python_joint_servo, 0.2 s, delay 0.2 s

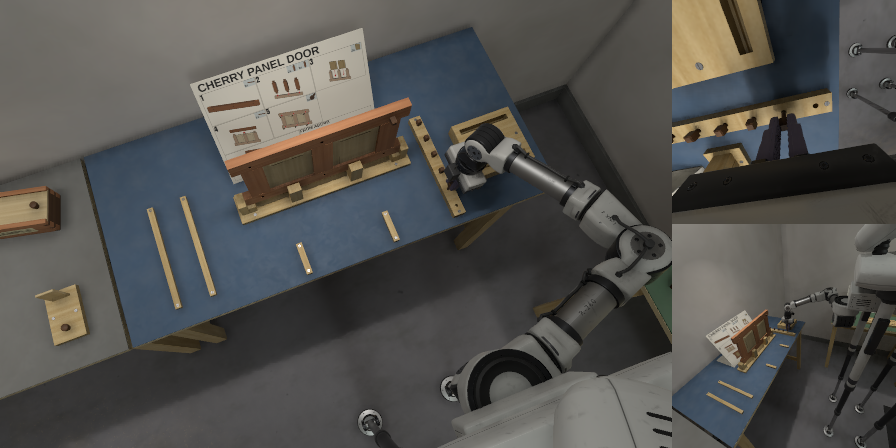R joints 77 94 -106 102 95 -72 -67, 686 -209 61, 0 8 -100, -100 -1 0, 11. Torso joints 688. Base. Camera 371 227 1228, 26 -10 -96, -35 -94 0
arm.servo_j([1.335, 1.638, -1.842, 1.784, 1.658, -1.255, -1.163])
arm.gripper.move(0.011)
torso.move(0.688)
base.move(0.000, 0.000, 0.000)

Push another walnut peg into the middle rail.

arm.servo_j([1.325, 1.780, -1.784, 2.029, 1.485, -1.201, -1.052])
arm.gripper.move(0.000)
torso.move(0.686)
